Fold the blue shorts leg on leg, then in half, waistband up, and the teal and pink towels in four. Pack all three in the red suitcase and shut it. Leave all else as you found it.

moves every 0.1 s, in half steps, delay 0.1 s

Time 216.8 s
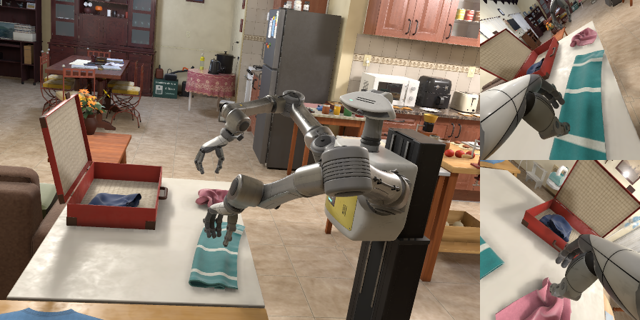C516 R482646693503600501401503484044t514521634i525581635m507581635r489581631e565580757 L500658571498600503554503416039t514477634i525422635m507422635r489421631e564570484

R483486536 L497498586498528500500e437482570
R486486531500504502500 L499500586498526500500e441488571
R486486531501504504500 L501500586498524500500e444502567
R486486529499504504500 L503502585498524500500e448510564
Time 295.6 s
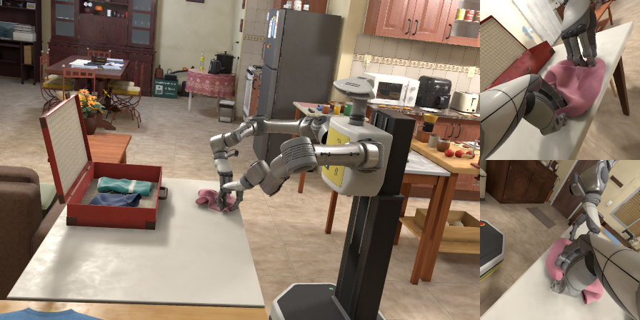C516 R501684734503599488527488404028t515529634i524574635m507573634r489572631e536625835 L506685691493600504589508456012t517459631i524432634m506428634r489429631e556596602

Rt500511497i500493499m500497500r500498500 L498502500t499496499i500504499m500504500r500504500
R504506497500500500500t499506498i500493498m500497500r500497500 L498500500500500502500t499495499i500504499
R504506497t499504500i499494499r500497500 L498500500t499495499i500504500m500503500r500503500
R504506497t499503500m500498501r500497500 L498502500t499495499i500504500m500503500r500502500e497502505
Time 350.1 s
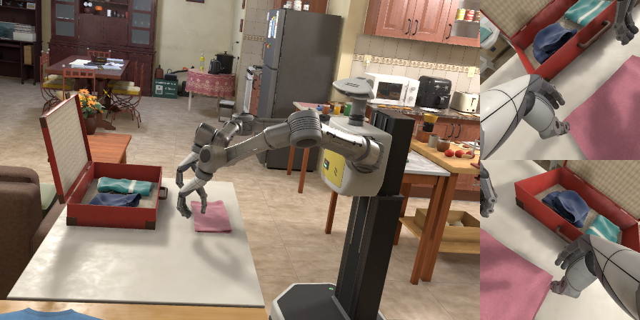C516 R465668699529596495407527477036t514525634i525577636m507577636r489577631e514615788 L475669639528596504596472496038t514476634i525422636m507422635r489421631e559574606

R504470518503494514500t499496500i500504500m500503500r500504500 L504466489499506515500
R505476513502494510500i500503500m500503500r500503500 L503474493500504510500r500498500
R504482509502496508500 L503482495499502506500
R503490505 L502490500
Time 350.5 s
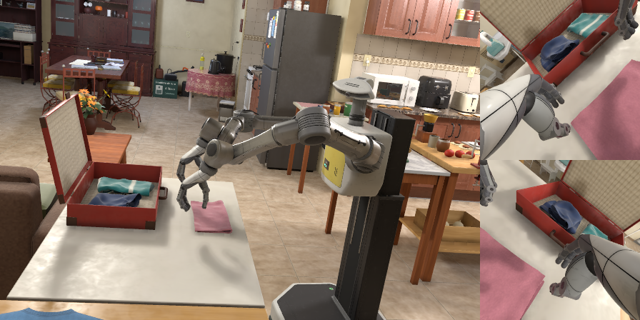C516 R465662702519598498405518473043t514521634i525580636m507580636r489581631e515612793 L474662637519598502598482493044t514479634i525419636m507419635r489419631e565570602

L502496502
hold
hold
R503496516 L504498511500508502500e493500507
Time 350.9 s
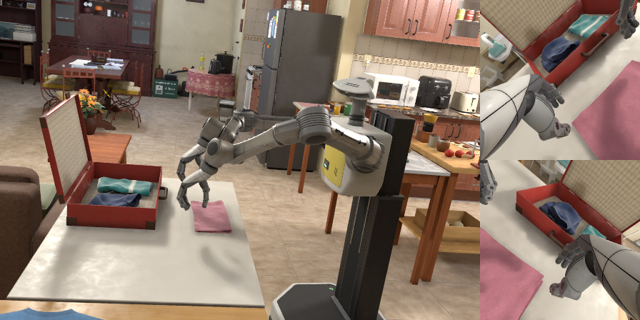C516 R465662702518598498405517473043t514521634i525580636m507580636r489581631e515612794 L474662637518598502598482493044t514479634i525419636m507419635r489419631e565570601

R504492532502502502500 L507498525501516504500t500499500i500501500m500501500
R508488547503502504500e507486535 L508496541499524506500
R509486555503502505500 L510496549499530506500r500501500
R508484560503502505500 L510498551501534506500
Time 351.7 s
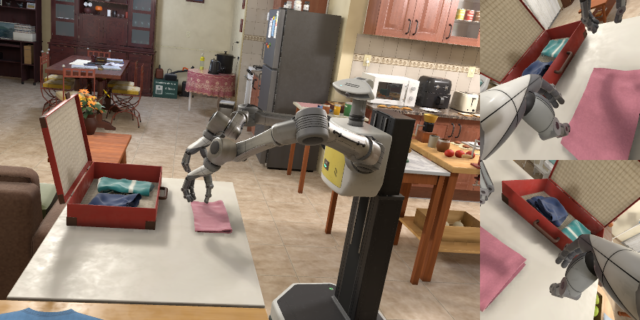C516 R468657722512599501404512476043t514521634i525580636m507580636r489581631e520608810 L477662653511599497589488456042t514478634i525420636m507420635r489420631e564571603

R509484555501504506500 L513498553501534506500e484514511
R511484555503504505500 L512500551501532504500t500496500i500503500e484520509
R511482553501504506500 L510498551503532504500t500499500i500501500m500501500r500501500e482522510
R510480551501504506500 L510500551503534504500e480524512
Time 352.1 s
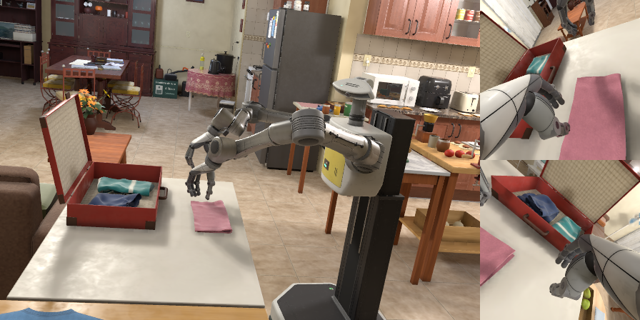C516 R469654734507600501402507479043t514521634i525580636m507580636r489581631e525606821 L479662665506600495576492435039t514476634i525422636m507421635r489420631e561572605

R510482551501504506500 L511504553503534504500
R510482551501504506500 L512510551503534504500
R510480551499504506500 L512514551503532504500i500501500
R512480549499506506500 L510518551505532503500
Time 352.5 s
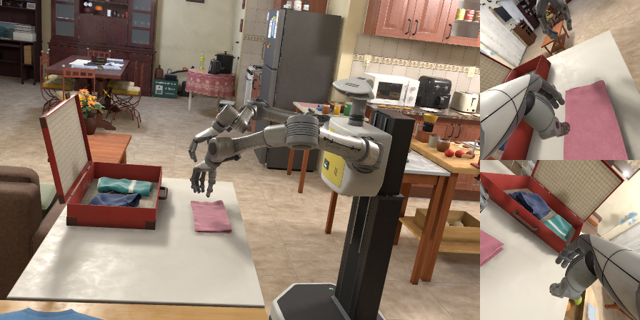C516 R471650745502600501402503482043t514521634i525580636m507580636r489581631e531603831 L480663676502600495557495418039t514477634i525422636m506422635r489421631e558577607

R514480546499506506500 L510520551505532503500
R514480546499506506500 L510526551504534501500
R513480544499506506500 L510526549506532501500t500499500m500501500r500501500
R512480538499506506500 L509524543506528501500e476550523
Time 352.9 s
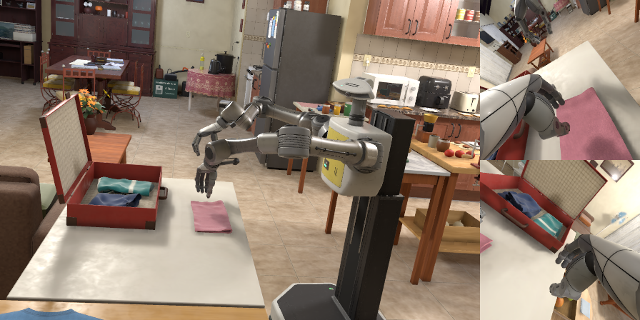C516 R473646756497600500401497487043t514521634i525580636m507580636r489581631e538601839 L482669687500600498535498406038t514477634i525423635m506422635r489421631e553587610

R510484531499504504500 L507520535504524501500e479540525
R509488523499502504500 L508516527504518499500e482534522
R507490515501502504500 L506512519502514500500
R504494507500502502500
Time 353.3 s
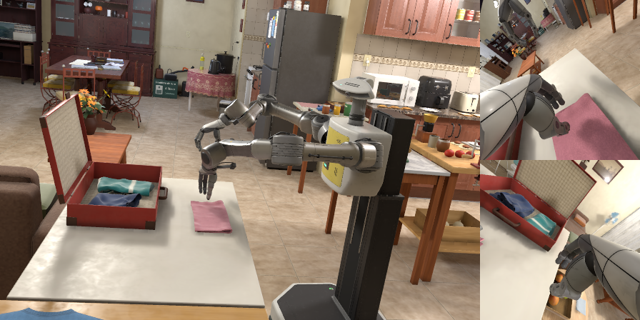C516 R475643762493600499401493489043t514521634i525580636m507580636r489581631e544599845 L483673695500600501519501402037t514476634i525423635m506423635r489422631e549595614

R502496502
hold
L504498499
hold
hold
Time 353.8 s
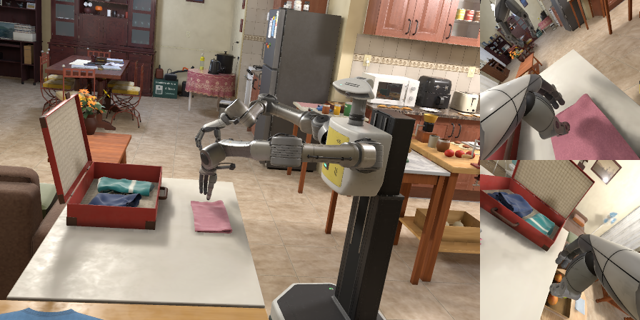C516 R475643763493600499401493490043t514521634i525580636m507580636r489581631e545598846 L483674696500600501517501401037t514476634i525423635m506423635r489422631e548597615

R502498498 L502498498
R503498495 L501498496
hold
hold
hold
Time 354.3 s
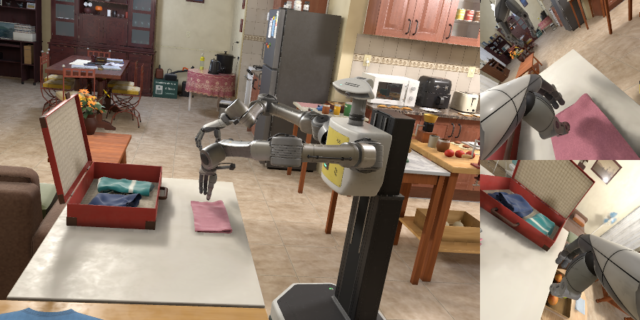C516 R475643762493600499401493490043t514521634i525580636m507580636r489581631e544598846 L483674695500600501517501401037t514476634i525423635m506423635r489422631e548597615

L504508499
L504518497
L504528497
L504534497
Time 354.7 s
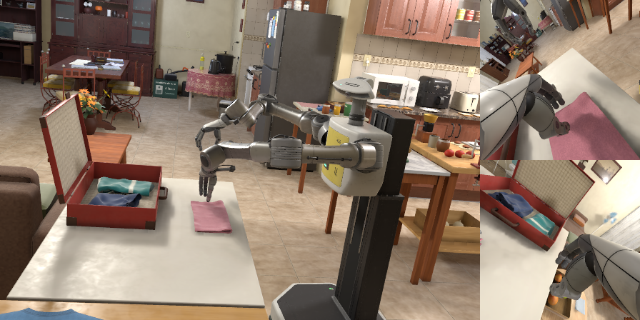C516 R475643762493600499401493490043t514521634i525580636m507580636r489581631e544598846 L483676695500600501517501401037t514476634i525423635m506423635r489422631e548598615

L504532499
L504526499
L504520499
L504514499
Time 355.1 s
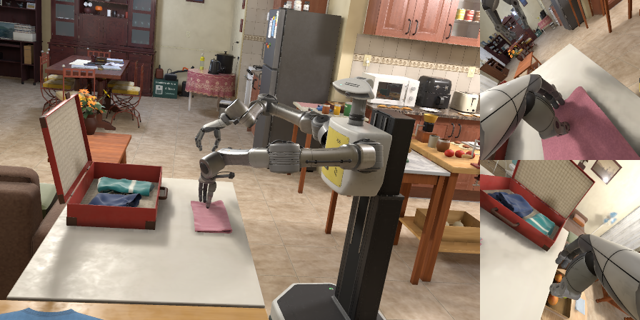C516 R475643762493600499401493490043t514521634i525580636m507580636r489581631e544598846 L483683695500600501517501401037t514476634i525423635m506423635r489422631e547603615

L504508497
hold
R500498498 Lm500500501
hold
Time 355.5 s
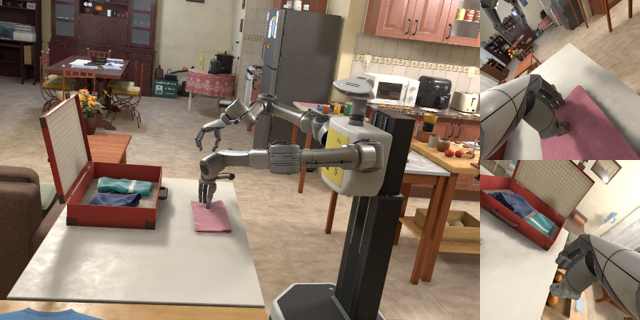C516 R475643762493600499401493490043t514521634i525580636m507580636r489581631e544598846 L483684695499600501517502401037t514476634i525423635m506423635r489422631e547604615

Li501499500
hold
Lt500498500i500501500m500502500r500501500
Lt500496500i500502500m500501500r500504500
L503506495t501490498i499505499m500503499r500506500
Lt501483496i499509498m500505499
L503506495t501484496i499509498m500505499r500504500
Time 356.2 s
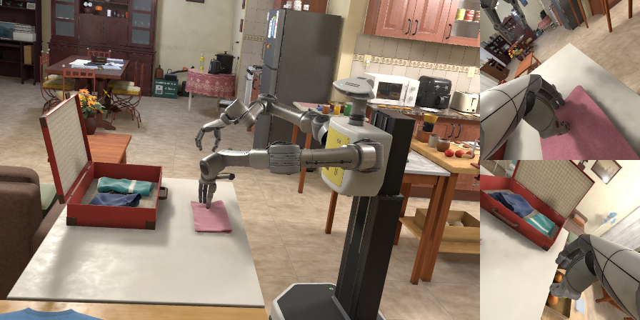C516 R475643762493600499401493490043t514521634i525580636m507580636r489581631e544598846 L483684695499600501517502401033t515473634i525425635m507424635r489426631e547604615

L503506495t500489498i500507499m500504500
L505504493t499494499i500505500m500503500r500503500
Lt499495499i500505499m500503500r500503500
L505504493t499494499i500505499m500504500r500504500
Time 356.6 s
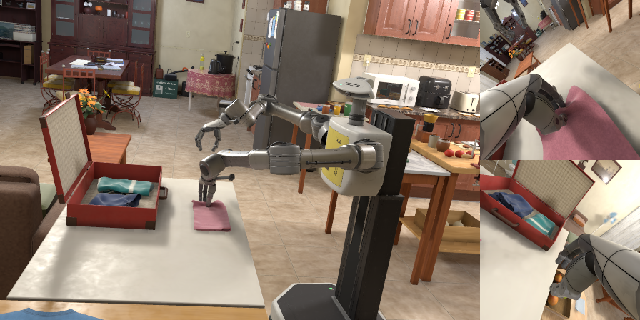C516 R475643762493600499401493490043t514521634i525580636m507580636r489581631e544598846 L483684695499600502517502401012t517459631i524433634m506430634r489430631e548604614

Lt499494499i500505499
L503504493t499494498i499505499m500504500r500503500
L503504493498500498500t500493498i499506499m500504500r500503500
L505504493t500493498r500503500
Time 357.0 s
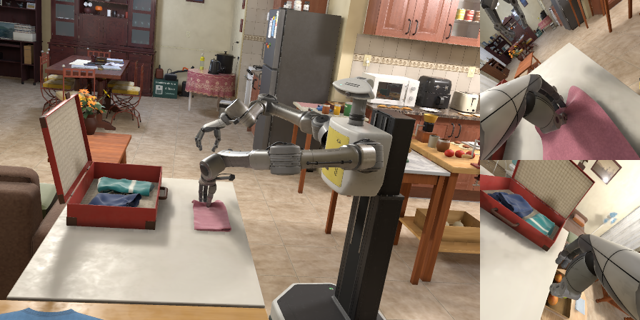C516 R475643762493600499401493490043t514521634i525580636m507580636r489581631e544598846 L484684694499600502517502401009t517458632i524434634m507432634r489434631e548604614

Lt500493498i500506499m500504500e499500504
L505504493t500492497i500507498m500504499r500502500
Lt500491497m500505499r500502500
Lt500491497
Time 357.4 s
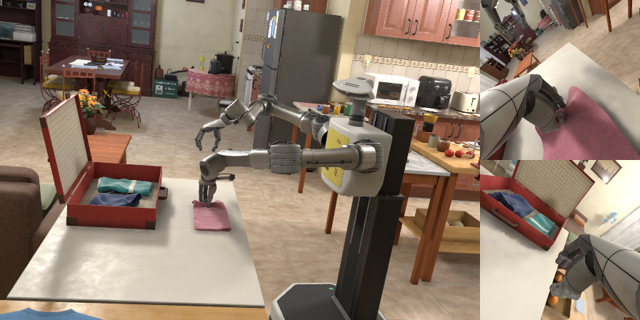C516 R475643762493600499401493490043t514521634i525580636m507580636r489581631e544599846 L484684693500600501517501402008t517458632i524435634m507433634r489436631e548603614

L503504495498500500500t500491497
L505504493t500491497r500501500
Lt500491497
L503506493t500491497i499507498
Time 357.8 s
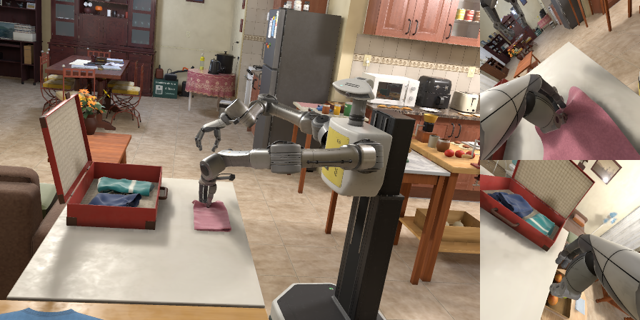C516 R475643762493600499401493490043t514521634i525580636m507580636r489581631e544599846 L484684693499600500517501402007t517458632i525436634m507434634r489438631e548603614

Lt500491497
Lt500491497
Lt500490497r500501500
Lt500490497
Lt500490497m500504499
Lt500490496i499507498r500501500
Lt500490496m500505499
Lt500490496
Lt500490497
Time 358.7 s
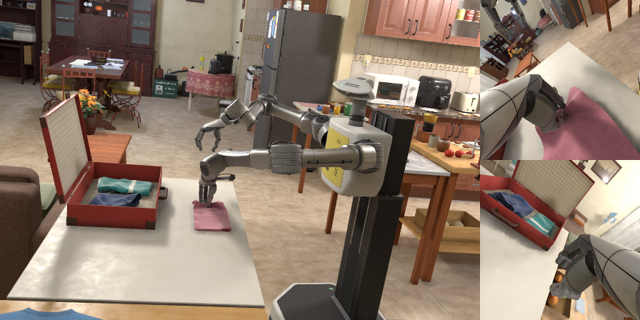C516 R475643762493600499401493490043t514521634i525580636m507580636r489581631e544599846 L484684692500600501517501402006t517458632i524437634m507435634r489439632e548603613

Lt500490497
L504504497t500489496i499507498r500501500
L505494495t500489496
L504482491502500500500t500489496
L503466487506500501500t501489496m499505499
L505454483506500501500t501489496i499507498r500501500e512488481
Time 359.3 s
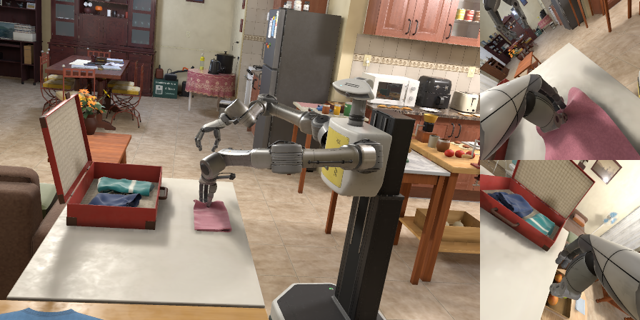C516 R474643762493600499401493490043t514521634i525580636m507580636r489581631e544599846 L484681691500600502517502402006t517458633i524437635m507436635r489440632e549602612

L506452480509500502500t501489496e514484479
L507452476511500502500t501488496i499508497e515494474
L508458470511500502500t501488496
L507462466511500502500t501488496
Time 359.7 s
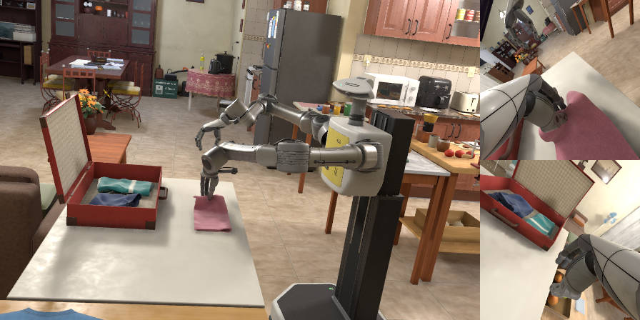C516 R475643762493600499401493490043t514521634i525580636m507580636r489581631e544598846 L485671687498600508517508402005t517458633i524438635m506436635r489440632e553599607

L508464462513502502500t501488496m500505498r500501500
L508468458513502502500t501488496
L509474455512500500500t501488496
L509476455512500500500t501488496e525510472
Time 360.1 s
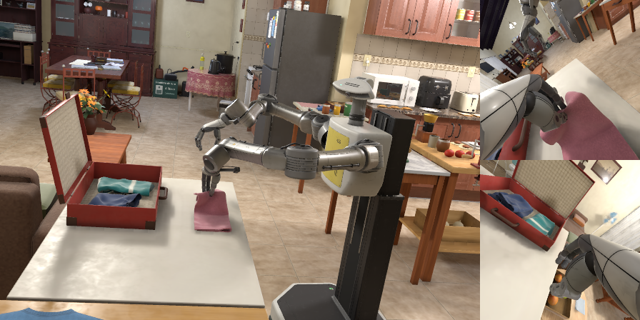C516 R475643762493600499401493490043t514521634i525580636m507580636r489581631e544598846 L486664679496599517516517403005t517458633i524437635m506436635r489441632e559600598

L510482457511500502500t501488495
L509486463509500502500t501488495
L509492474506500501500t501488496
L504492481504500499500t501488496
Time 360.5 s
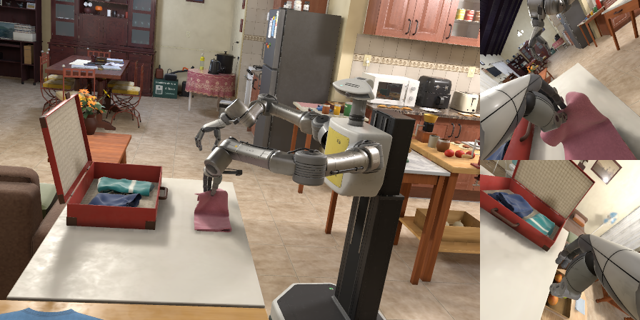C516 R475643762493600499401493490043t514521634i525580636m507580636r489581631e544599846 L488661671495597524516524404004t517457632i524437635m506436635r489441632e565602592

L504496491t501488496
Lt501488496i499509497
L502498500t501488496
Lt501488495
Lt501488495r500501500
L504500497t501488495
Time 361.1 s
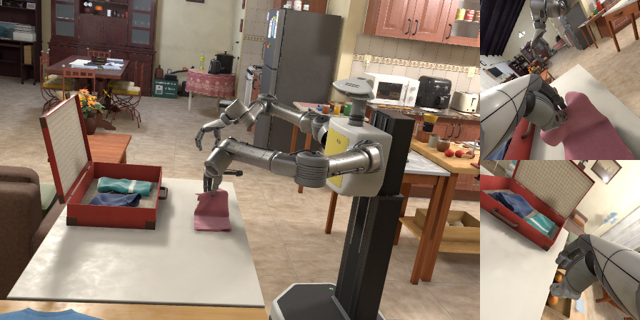C516 R475643762493600499401493490043t514521634i525580636m507580636r489581631e544599846 L488660669496597525517525405004t517457633i524437635m506436635r489441632e566603591

L504500491504500501500t501488496
L506502480506500501500t501488496
L508506468509500502500t501488496
L508510462511500502500t501488496
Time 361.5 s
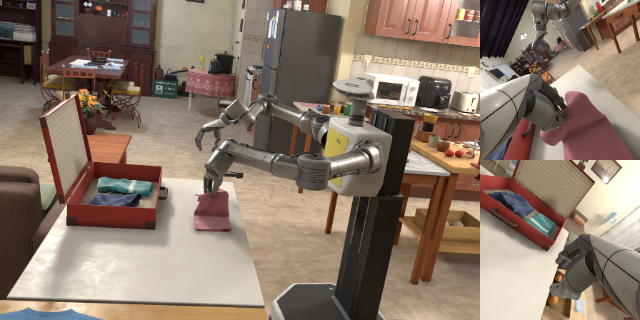C516 R475643762493600499401493490043t514521634i525580636m507580636r489581631e544599846 L488661666495596528516528405004t517457633i524437635m506436635r489442632e568604589

L508514460513500502500t501488495e519528484
L508516462513500502500t501488495
L508520462513500502500t501488495m500506498
L509522463513500502500t501488496
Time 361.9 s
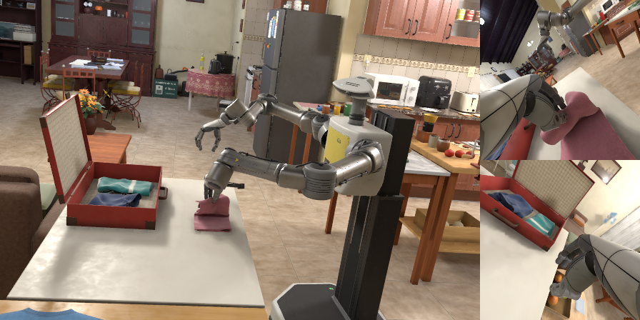C516 R475643762493600499401493490043t514521634i525580636m507580636r489581631e544598846 L490664658494593536516537408004t517457633i524437635m506436635r489442632e573610585

L507524466513500502500t501488496
L508526470513500502500t501488496
L507532474513500502500t501488496
L505532476511500502500t501488496e511552502
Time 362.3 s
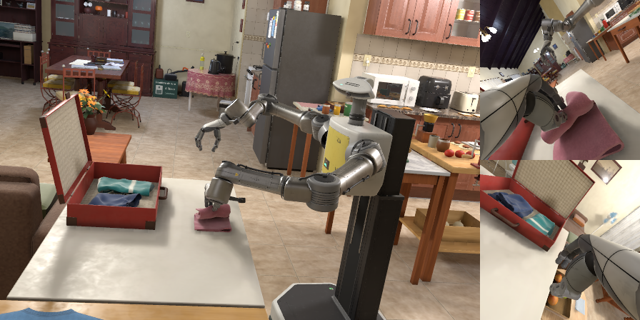C516 R475643762493600499401493490043t514521634i525580636m507580636r489581631e544598846 L491669652492589544516545412004t517457633i524437635m506437635r489442632e577618583

L504530481509500502500t501488496e507554505
L505526483509500502500t501488496e504548507
L504518489506500501500t501488496e502536508
L505512493504500501500t501488495e498530509
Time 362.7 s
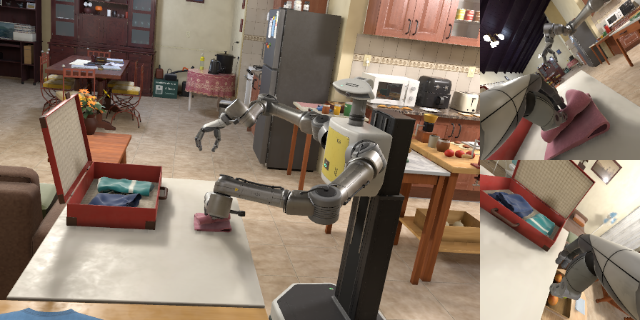C516 R475643762493600499401493490043t514521634i525580636m507580636r489581631e544599846 L491676647491585551515552416003t517457633i524437635m506437635r489442632e579628583

L503506495t501488495i499510497
Lt501488495
L502500502t501488496
Lt501488496r500501499
Lt501487496
